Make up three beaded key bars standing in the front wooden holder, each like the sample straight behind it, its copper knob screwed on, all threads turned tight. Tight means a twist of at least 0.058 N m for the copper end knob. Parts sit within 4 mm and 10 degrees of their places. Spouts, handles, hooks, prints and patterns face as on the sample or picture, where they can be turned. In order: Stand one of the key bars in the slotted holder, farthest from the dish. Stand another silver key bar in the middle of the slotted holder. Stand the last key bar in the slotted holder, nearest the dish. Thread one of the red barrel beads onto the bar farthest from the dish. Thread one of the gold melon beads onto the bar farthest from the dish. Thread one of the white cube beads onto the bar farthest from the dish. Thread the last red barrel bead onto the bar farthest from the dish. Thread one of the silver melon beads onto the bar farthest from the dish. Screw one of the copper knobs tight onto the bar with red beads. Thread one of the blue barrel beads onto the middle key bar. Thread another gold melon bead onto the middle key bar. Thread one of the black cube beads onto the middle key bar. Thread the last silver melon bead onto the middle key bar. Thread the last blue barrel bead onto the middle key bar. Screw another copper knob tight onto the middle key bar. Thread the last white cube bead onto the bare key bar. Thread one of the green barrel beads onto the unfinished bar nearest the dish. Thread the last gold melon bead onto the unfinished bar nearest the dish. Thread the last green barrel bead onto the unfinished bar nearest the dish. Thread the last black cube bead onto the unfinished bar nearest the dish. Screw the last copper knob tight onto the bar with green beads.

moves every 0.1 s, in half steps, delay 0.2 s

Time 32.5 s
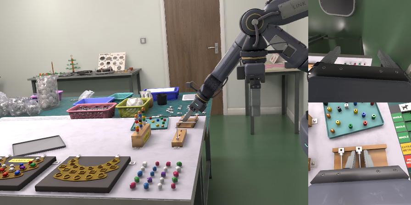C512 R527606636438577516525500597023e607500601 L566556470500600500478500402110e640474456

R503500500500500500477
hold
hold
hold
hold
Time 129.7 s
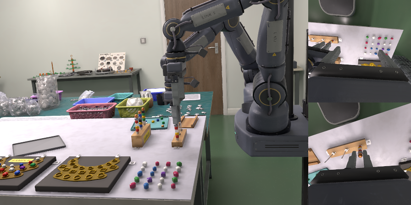C512 R516586560501600500473500404019e573491598 L517556518500600500480500402110e591474507

R500498503500384500500
R502498501500388500500
R502498501500388500500
R502498501500388500500e481506523
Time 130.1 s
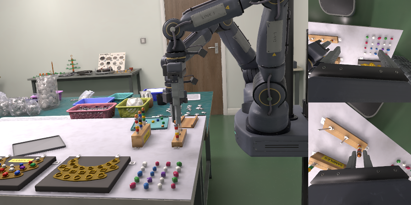C512 R515586560500600500555500416019e569491605 L517556518500600500481500402110e591474507

R502498501500388500500
R503500502500386500500
R503500502500388500500
R502498501500386500500
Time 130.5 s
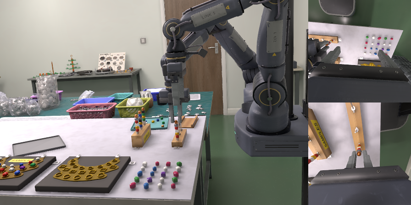C512 R515586560500600500599500484019e564492610 L517556518500600500481500402110e591474507

R502498501500388500500
R502498501500386500500
R503498502500386500500
R503498502498388499500
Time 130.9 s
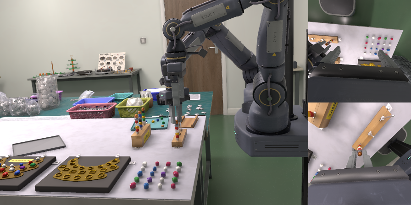C512 R515586560500600500578500563019e559495616 L517556518500600500481500402110e591474507

R502500501498390499500
R502500501500388500500
R502498501499388502500
R502498501499386502500
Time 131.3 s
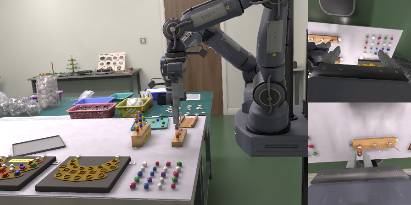C512 R515586560501600500507500600019e554498622 L517556518500600500481500402110e591474507

R503498502500388500500
R504498501500392500500
R502498501500432500500
hold
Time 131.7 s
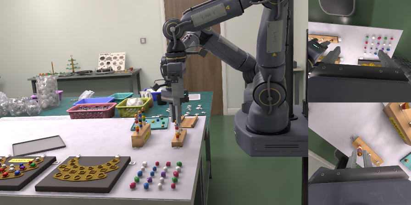C512 R515586560500600500430500572019e550502626 L517556518500600500481500402110e591474507

hold
hold
R503498502500500500489
hold
hold
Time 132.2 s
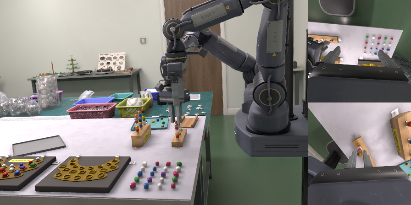C512 R515586560500600500418500557019e549504627 L517556518500600500481500402110e591474507

hold
hold
hold
R502500501500526500500
R503500500500570500504
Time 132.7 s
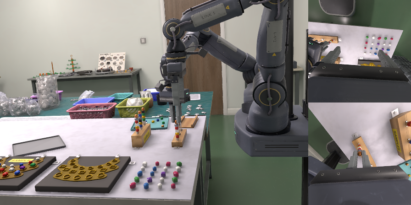C512 R515586560500600500418500557013e549504627 L517556518500600500481500402110e591474507

R502500501500602500500
R502500501499612502500
R503500502499612502500
R503500502500612500500
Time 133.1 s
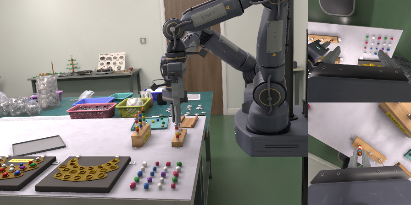C512 R515586560500600500459500591013e551502625 L517556518500600500481500402110e591474507

R502500501500614500500
R502500501500612500500
R503500502500612500500
R503500502500614500500
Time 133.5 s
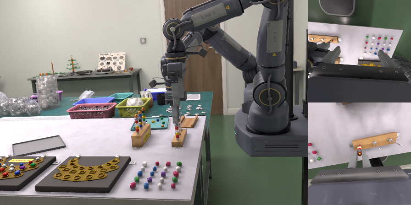C512 R515586560500600500539500592013e555498621 L517556518500600500481500402110e591474507

R502500501500614500500e523486468
R502500501500610500500
R502500501500612500500
R503500502500612500500
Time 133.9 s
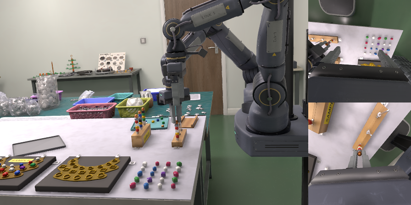C512 R515586560500600500595500532013e560494616 L517556518500600500481500402110e591474507

R503502502500612500500
R502502501500610500500
R502502501501614498500
R502502501501614498500
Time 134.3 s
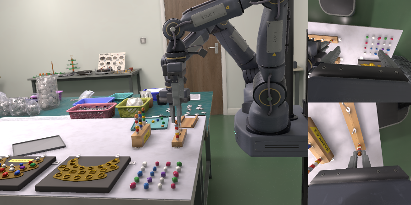C512 R515586560500600500588500453013e565492610 L517556518500600500481500402110e591474507

R503502502500616500500
R503502502500612500500
R503502502500612500500
R503502502500614500500
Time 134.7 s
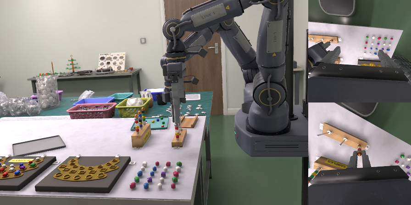C512 R515586560500600500523500403013e569491604 L517556518500600500481500402110e591474507

R503502502500614500500e526506460
R504502501500614500500
R503502500500610500500
R502502501500612500500
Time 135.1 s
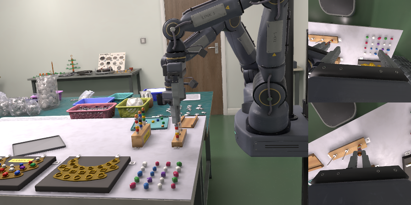C512 R515586560500600500443500418013e575491597 L517556518500600500481500402110e591474507

R503502502500612500500
R503502502500612500500
R504502501502614497500
R503502500504616495500
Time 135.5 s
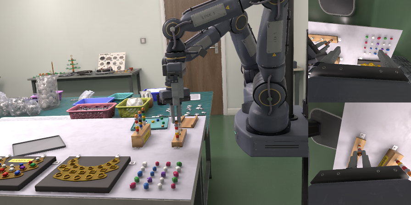C512 R515586560499600498401499486013e580492590 L517556518500600500481500402109e591475507

R503502500501590498500
R503502502500544500500
hold
R503502502500500500500
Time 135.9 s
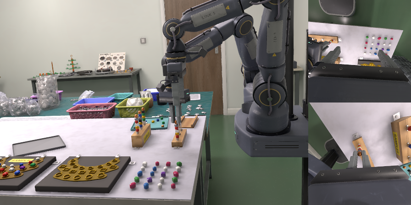C512 R515586560500600500416500554013e583496583 L517556518500600500481500402110e591475507

hold
R503502502500500500510
R503502502500498500506
hold
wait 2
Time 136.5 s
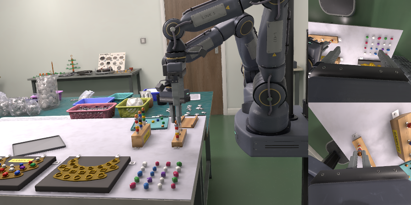C512 R515586560500600500416500555016e584496583 L517556518500600500481500402110e591475507

R502500501500500500500
R502498501500476500500
R503498502500430500500
R503498502500398500500
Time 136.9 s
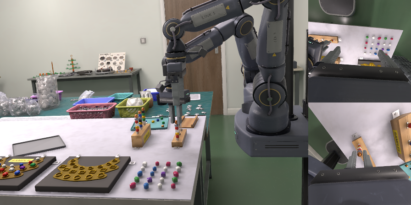C512 R515587560500600500415500553019e584496583 L517556518500600500481500402110e591475507

R502498501500390500500
R502498501500388500500e481490526
R502496501500388500500
R510498497498378503500
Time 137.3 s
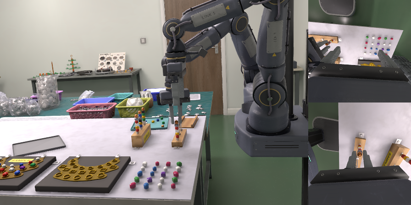C512 R515587560500600500401500485019e580493588 L518556519501600500480501402110e591475507

R514498495490370510500
R505494496491372513500
R502496501496378509500
R500498500496384505500
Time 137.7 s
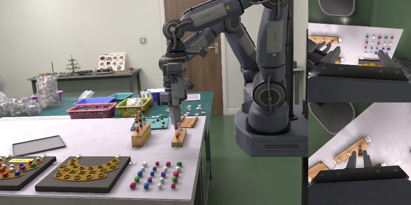C512 R515586560503600500444502417019e574493594 L517556518500600500479500402110e592474507

R502498501499386502500
R500498503500388500500
R502498501500386500500
R502498501499386502500
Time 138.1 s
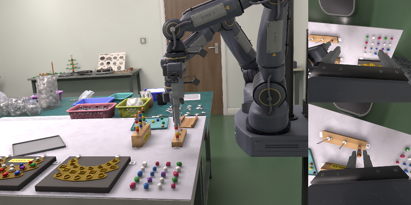C512 R515586560500600500526500403019e570491602 L517556518500600500481500402110e591474507

R503498502499390502500
R503498502500386500500
R502498501500388500500
R502500501500386500500e479510522
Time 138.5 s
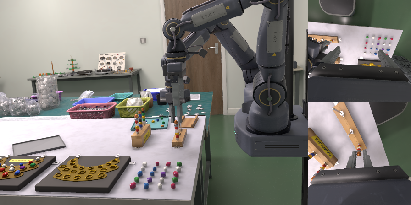C512 R515586560500600500589500454019e566491609 L517556518500600500481500402110e591474507

R502500501500386500500
R503498502500412500500
R500498503500458500500
R502498501
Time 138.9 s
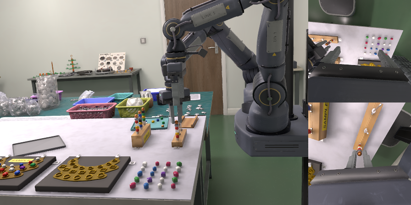C512 R515586560500600500594500534019e561494614 L517556518500600500481500402110e591474507

hold
hold
R503498502500500500489
hold
hold
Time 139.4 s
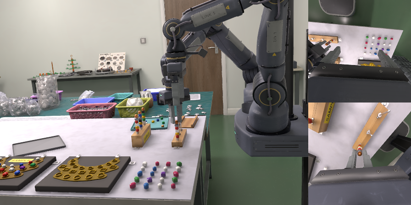C512 R515586560500600500590500544019e560494615 L517556518500600500481500402110e591474507

hold
hold
hold
R502500501499526502500
R502500501499570502504
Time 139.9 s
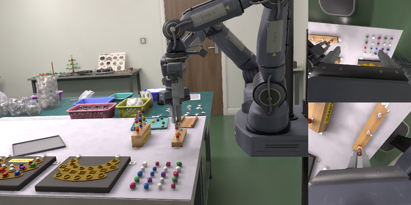C512 R515586560500600500590500544013e560494615 L517556518500600500481500402110e591474507

R502500501500602500500
R502500501500610500500
R502500501500612500500
R503500502500612500500
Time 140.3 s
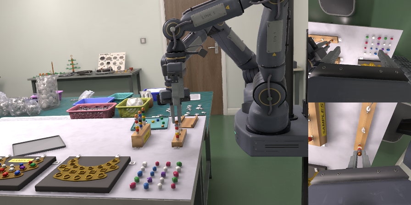C512 R515586560500600500600500502013e562493613 L517556518500600500481500402110e591474507

R503500502500614500500
R503500502500614500500
R502502501500614500500
R502502501500612500500
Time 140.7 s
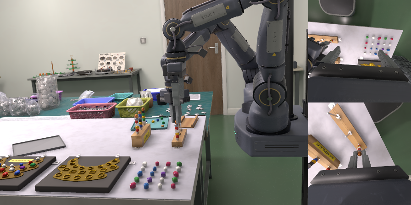C512 R515586560500600500569500427013e567491607 L517556518500600500481500402110e591474507

R502502501500610500500e525502461
R503502502500612500500
R503502502500612500500
R503502502500612500500
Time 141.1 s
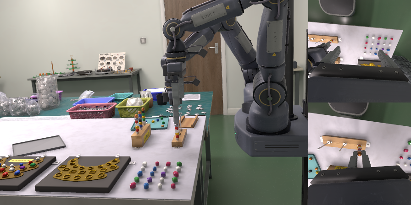C512 R515586560500600500492500400013e572491600 L517556518500600500481500402110e591474507

R503502502500612500500
R502502501501612498500
R502502501501612498500
R503504502500614500500
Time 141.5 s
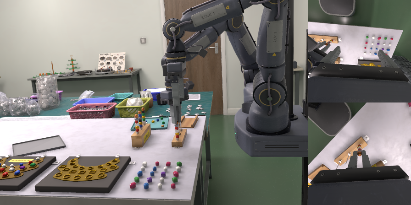C512 R515586560500600500421500439013e577492593 L517556518500600500481500402110e591474507

R504504501502616497500
R504504501505616496500
R502502501503588500500
R503502502500542500500
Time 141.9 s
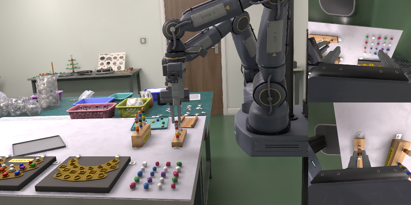C512 R515586560500600499402500517013e581494586 L517556518500600500481500402110e591474507

hold
hold
hold
R503502502500500500510
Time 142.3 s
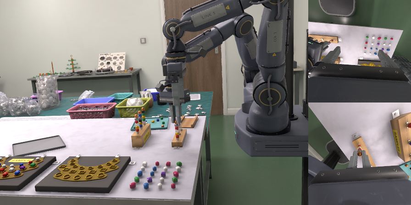C512 R515586560500600500416500555013e583496583 L517556518500600500481500402110e591474507

R503502502500500500506
hold
hold
R502500501500474500500
R502500501500430500500e489494515
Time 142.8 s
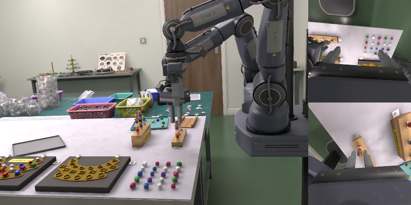C512 R515586560500600500417500555023e583496583 L517556518500600500481500402110e591474507

R502498501500398500500
R503496502500386500500
R503496502500386500500
R503498502500386500500
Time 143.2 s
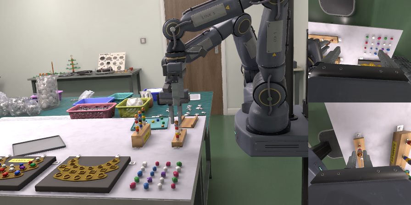C512 R515587560500600500401500515019e581494586 L517556518500600500481500402110e591474507

R510498497496378502500
R515496493490370510500
R504492498492376514500
R500496500496380509500
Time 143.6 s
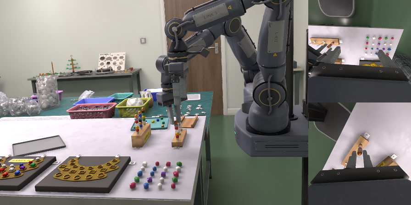C512 R515587561507600502420507441019e574494592 L518556518500600500477500403110e592474507

R499498502496382505500
R499498502499386502500
R502498501500412500500
R502498501500454500500
